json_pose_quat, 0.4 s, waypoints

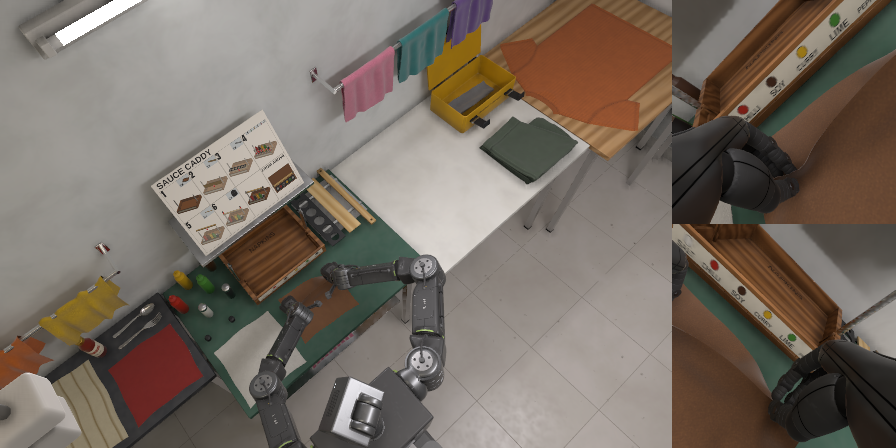R 582 -247 88, 0 0 -100, 100 0 0, 0, tips 15 38 101, 18 51 103, 4 40 105, -10 43 102, -24 45 92. L 602 -83 32, 0 0 -100, -100 0 0, 4, tips 13 -38 103, 18 -49 105, 3 -60 105, -11 -51 103, -23 -52 92. Base. Camera -93 54 1821, 42 -24 -87, -64 -76 -10
{"right": {"position": [0.582, -0.247, 0.088], "rotation": [0.001, 0.707, 0.707, 0.001], "gripper": 0.000, "thumb": [0.015, 0.038, 0.101], "index": [0.018, 0.051, 0.103], "middle": [0.004, 0.040, 0.105], "ring": [-0.010, 0.043, 0.102], "little": [-0.024, 0.045, 0.092]}, "left": {"position": [0.602, -0.083, 0.032], "rotation": [0.000, -0.706, 0.709, -0.002], "gripper": 0.004, "thumb": [0.013, -0.038, 0.103], "index": [0.018, -0.049, 0.105], "middle": [0.003, -0.060, 0.105], "ring": [-0.011, -0.051, 0.103], "little": [-0.023, -0.052, 0.092]}, "base": [0.000, 0.000, 0.000]}

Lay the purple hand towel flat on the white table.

{"right": {"position": [0.582, -0.247, 0.087], "thumb": [0.014, 0.040, 0.100], "middle": [0.003, 0.038, 0.104]}, "left": {"position": [0.599, -0.081, 0.040], "rotation": [-0.001, -0.706, 0.708, -0.001], "gripper": 0.000, "thumb": [0.014, -0.048, 0.098], "index": [0.017, -0.043, 0.103], "middle": [0.003, -0.058, 0.105], "ring": [-0.011, -0.052, 0.103], "little": [-0.023, -0.053, 0.092]}}
